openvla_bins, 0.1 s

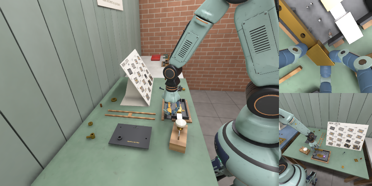R 176 108 727, 7 85 52, 22 49 -84, 27, tips 0 -39 146, 12 7 146, -10 6 146. Base. Camera 524, -6 -87 -49

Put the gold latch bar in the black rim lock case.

128 129 128 128 128 128 22 128 128 128 128 128 128 128 128 128 128 128 128
